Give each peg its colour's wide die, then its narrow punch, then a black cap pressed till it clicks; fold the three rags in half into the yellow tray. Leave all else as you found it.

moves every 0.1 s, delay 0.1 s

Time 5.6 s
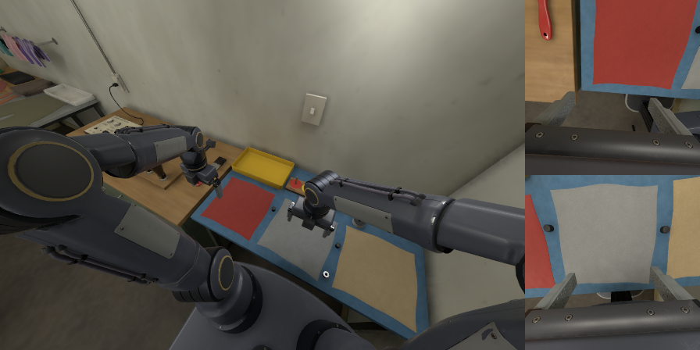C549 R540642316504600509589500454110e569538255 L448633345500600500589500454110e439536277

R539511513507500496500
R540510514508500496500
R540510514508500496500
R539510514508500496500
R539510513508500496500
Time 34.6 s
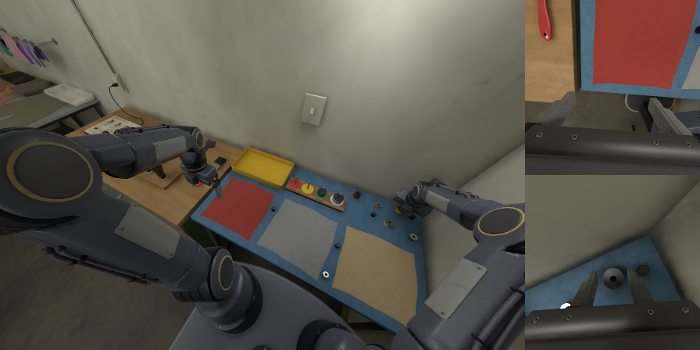C549 R653672350531591528568500426044e606572277 L448633345500600500589500454110e439536277

R500507499
hold
hold
R499499499
R499499499501500499460
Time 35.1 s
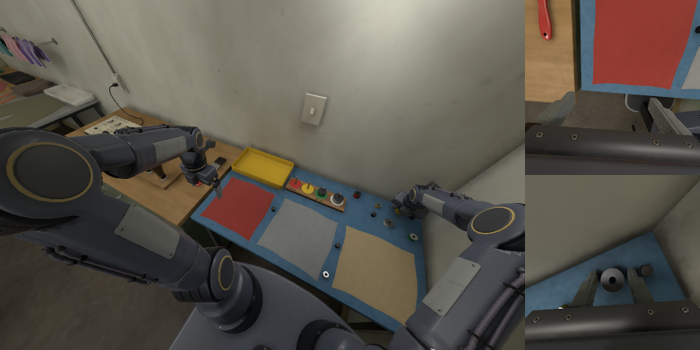C549 R653675349531591528568500426044e606573278 L448633345500600500589500454110e439536277

R500499499501500499460
R500499499500500500460
hold
R499500499500500500468
hold
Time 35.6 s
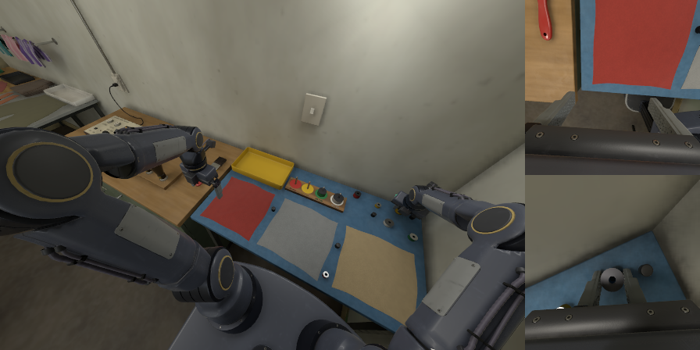C549 R653675349531590529567500426031e606573278 L448633345500600500589500454110e439536277

hold
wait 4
R499486499
R497474498
R496468498500499500500
R491473498500498500500
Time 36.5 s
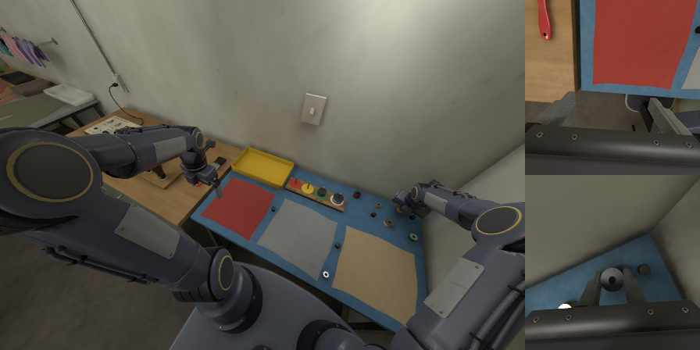C549 R652669349531591529568500426031e604568275 L448633345500600500589500454110e439536277

R484477500500497500500
R476479502500496500500
R466482504500495500500
R459483506500495500500
R454485508500495500500
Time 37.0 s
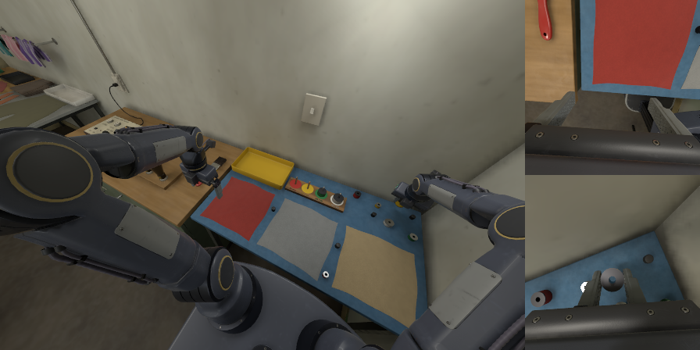C549 R642659350529591530572500430031e600561272 L448633345500600500589500454110e439536277

R453488509500495500500
R454491509500494500500
R456494509500494500500
R458495510501495500500
R456496511501495501500
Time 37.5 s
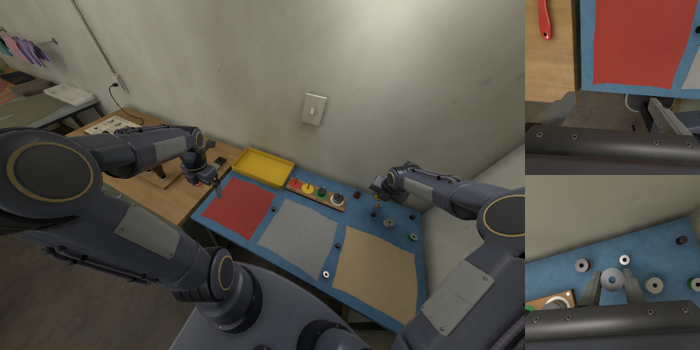C549 R616653355526591533579500439031e587554274 L448633345500600500589500454110e439536277

R457496511500495501500
R457496511500495500500e486499507
R458496511500494500500e485499508
R458497511500494500500e483500509
R459497513500495500500e483502510
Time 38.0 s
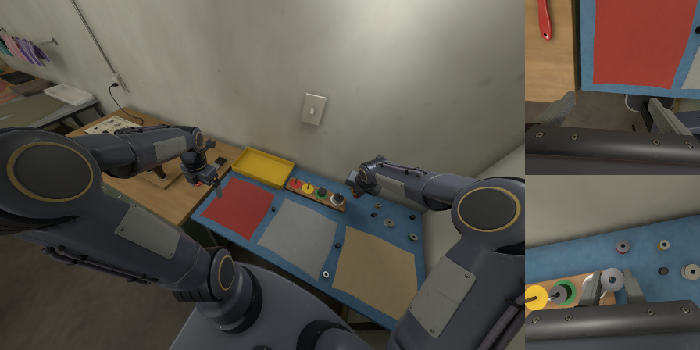C549 R594652361522591536585500447031e578553277 L448633345500600500589500454110e439536277

R459498514500495500500
R461498515500495500500
R462499515501495500500
R465500514501496500500
R467501514500496500500
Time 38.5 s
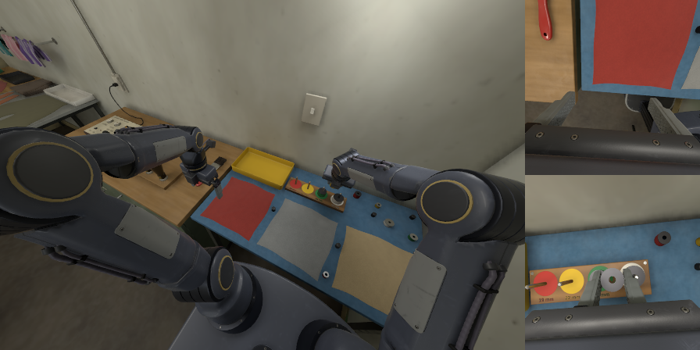C549 R573652369519590538589500454031e569555283 L448633345500600500589500454110e439536277

R469502514500496500500
R470503514501496501500
R472503513501496501500
R475503511500496500500
R485502506
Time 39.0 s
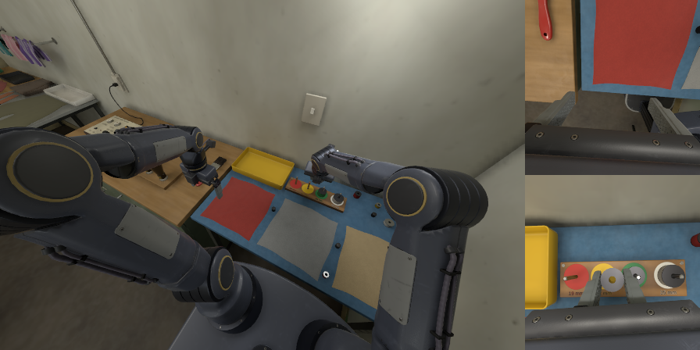C549 R558653376517591539592501460031e563559288 L448633345500600500589500454110e439536277

R494500502
hold
hold
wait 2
R501499498
R502499498
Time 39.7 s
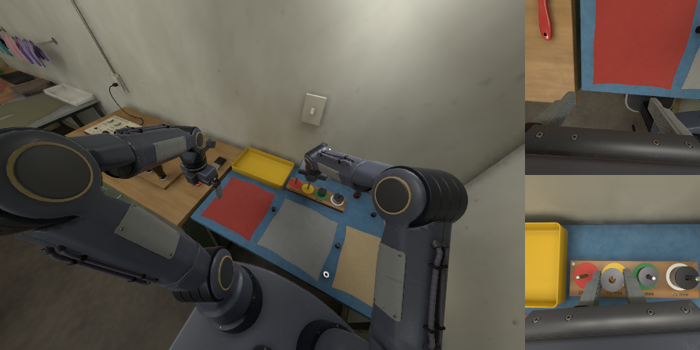C549 R554654378516591539592500462031e561561290 L448633345500600500589500454110e439536277

hold
hold
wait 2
R500501498
R500503498
R500505498
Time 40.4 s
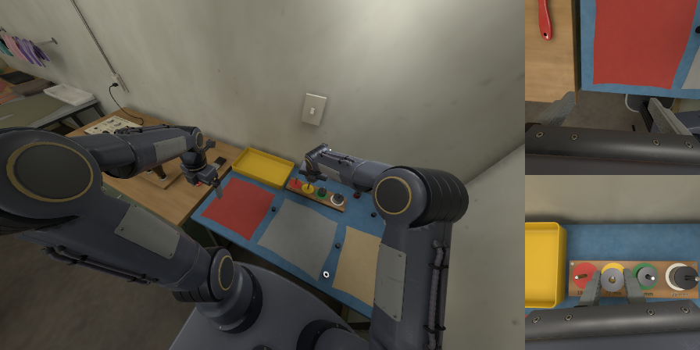C549 R555655378516591539592500462031e561561290 L448633345500600500589500454110e439536277

R500505499
R500505499
R500504499
R501504499
R501504499
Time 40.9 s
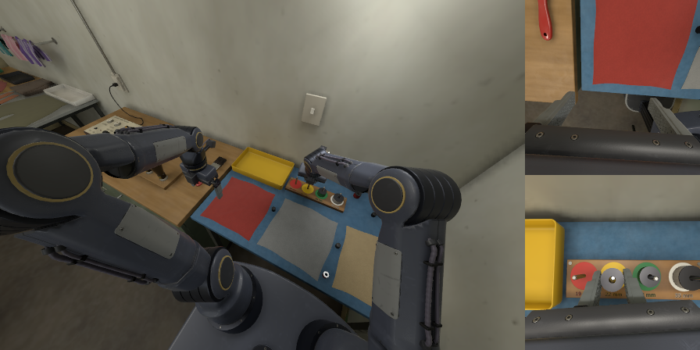C549 R554658378516591539592500462031e560562291 L448633345500600500589500454110e439536277

R501505498
R500505498
R500505499
R500504499
R501504499
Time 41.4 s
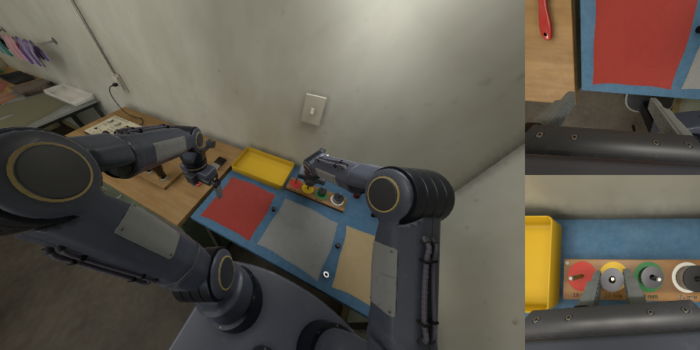C549 R554661378516591539592500462031e560563292 L448633345500600500589500454110e439536277

R500504498
R500505498
R500505499501500500500
R500505499
R500505498
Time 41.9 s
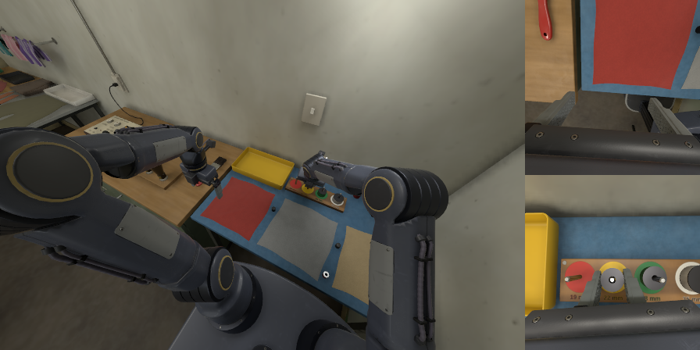C549 R554664378516590540592500462031e559564293 L448633345500600500589500454110e439536277

R500505498
R501505499
R501504499
R501504499
R500505499
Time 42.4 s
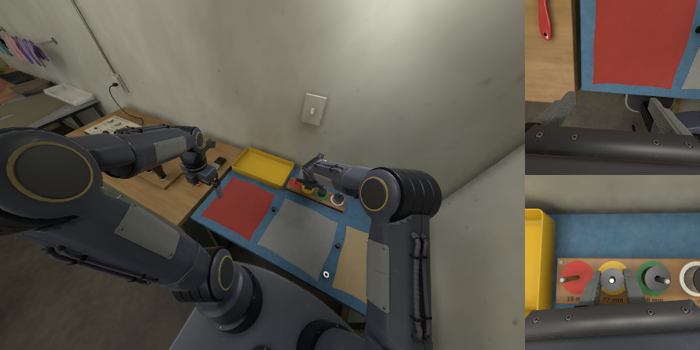C549 R554667378516590540592500462031e559566294 L448633345500600500589500454110e439536277

R500505499
R500504499
R500504498
R500505498
R500504498
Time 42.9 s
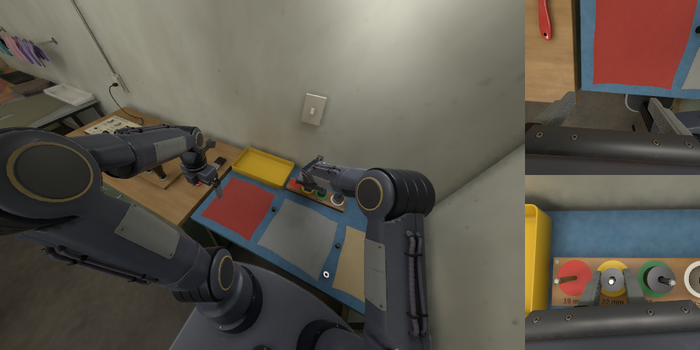C549 R554671378516590540592500462031e558568296 L448633345500600500589500454110e439536277

hold
R501500499
hold
hold
R500500499500500500511
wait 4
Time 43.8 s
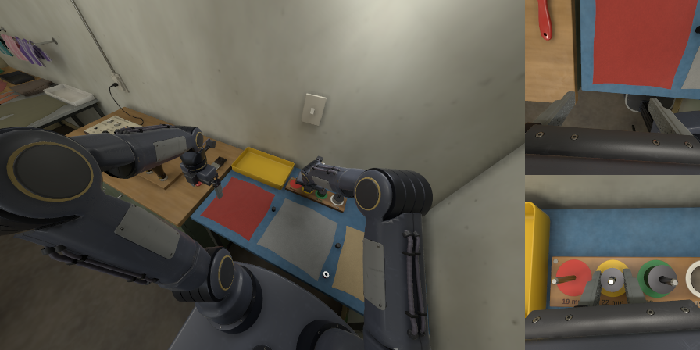C549 R554671378516590540592500462031e558568296 L448633345500600500589500454110e439536277

hold
R501499499
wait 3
R500486498
R500473498
R503463498
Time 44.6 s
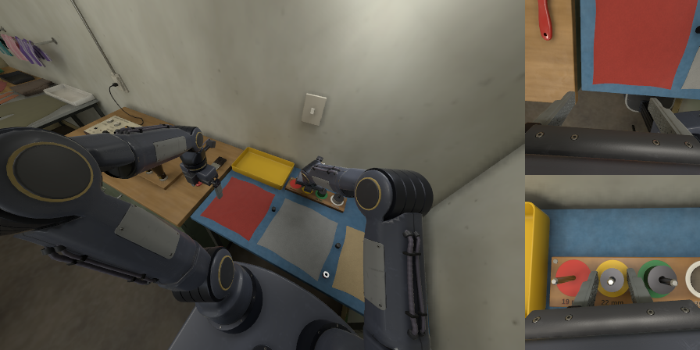C549 R555670378516590540592500462042e558567295 L448633345500600500589500454110e439536277

R508463498
R518470498500501500500
R526482497
R534492495500502500500e522498494
R540497494500503500500e524499494
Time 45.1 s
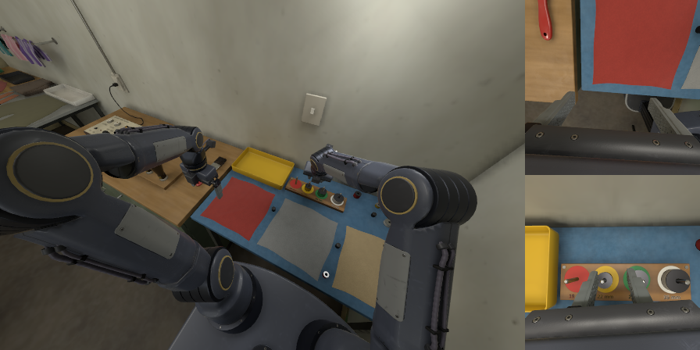C549 R563654378517590540592500461042e567560288 L448633345500600500589500454110e439536277

R546500492500504500500e525500495
R549501492500503500500
R549502491500503500500
R548502490500503500500
R542504491500502500500
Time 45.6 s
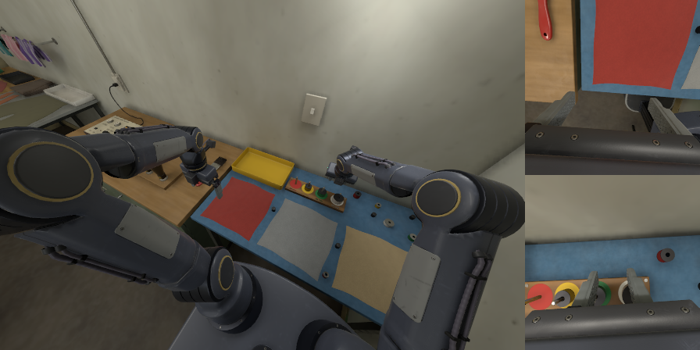C549 R587655374519590538590500455042e579560285 L448633345500600500589500454110e439536277

R539508491
R536513492
R533517493
R530519493
R526518493
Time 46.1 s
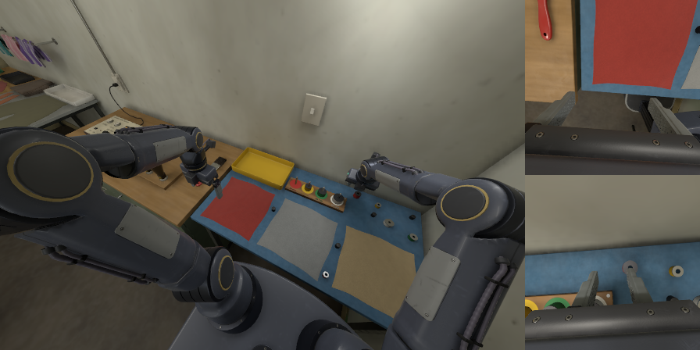C549 R604660371519591538589500454042e588563283 L448633345500600500589500454110e439536277

R515511495
R505504498
hold
hold
hold
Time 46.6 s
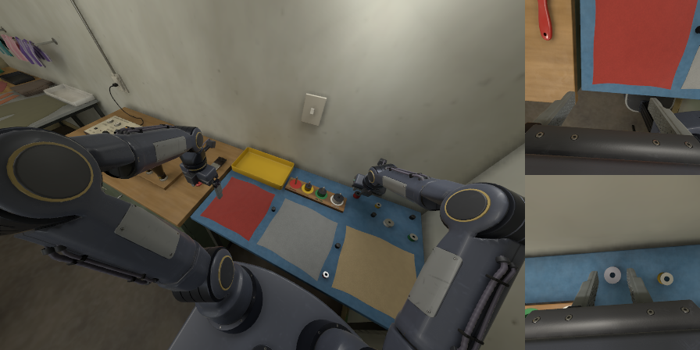C549 R612665369519591538589500454042e592566284 L448633345500600500589500454110e439536277

hold
R499499499
hold
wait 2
R501505501500501500500
R502512502
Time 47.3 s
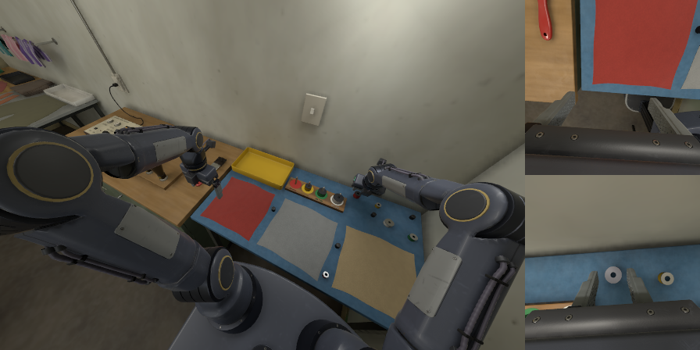C549 R611666370520591538589500454042e592567284 L448633345500600500589500454110e439536277

R501516501
R501515500
R500514499
R500513499
R500509499
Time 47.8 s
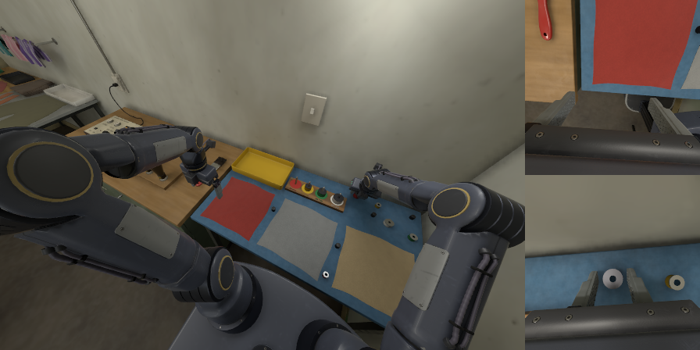C549 R612674370520591537589500454042e592571288 L448633345500600500589500454110e439536277

hold
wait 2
R500499499500500500460
R500499499500500500460
R500499499500500500460
R500499499500500500463
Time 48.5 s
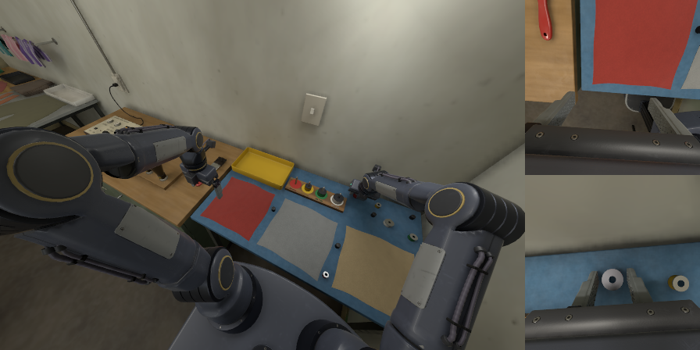C549 R612675370520591537589500454036e592572288 L448633345500600500589500454110e439536277

hold
hold
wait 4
R499485499
R498471499
R495464499
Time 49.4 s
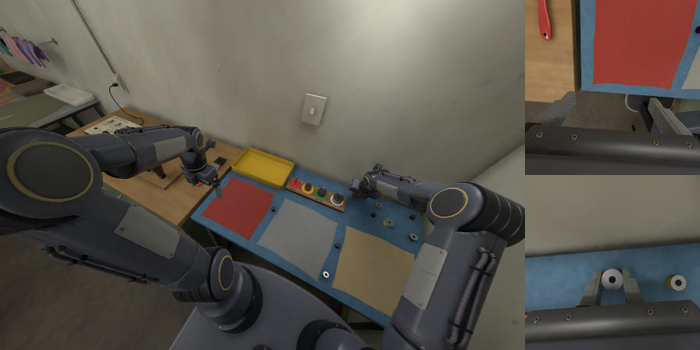C549 R611670370520591537589500454028e591569286 L448633345500600500589500454110e439536277

R491467499500499500500
R480469503500498500500
R468471506500498500500
R460478507500498500500
R458486507500497500500
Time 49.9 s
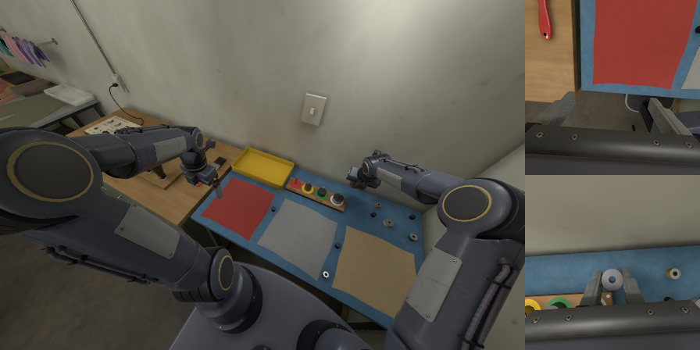C549 R599655372519591538590500456028e585561283 L448633345500600500589500454110e439536277

R456492507500497500500e483497505
R455495507500496500500e482499507
R454497507500496500500
R454497507500497500500
R453498507500497501500
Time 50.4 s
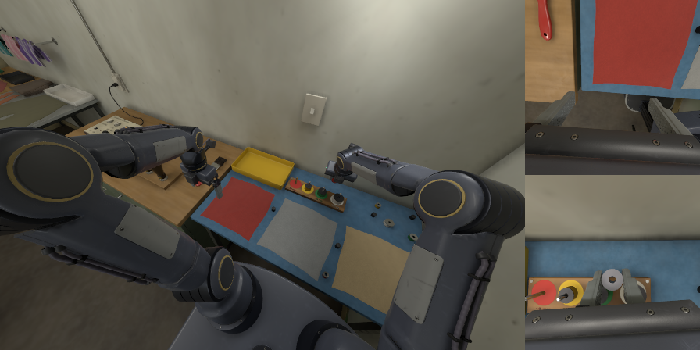C549 R578652376517591539592499461028e576560285 L448633345500600500589500454110e439536277

R454498508501496501500
R455499509501496500500
R457499510500497500500
R461501509500497500500
R464502510
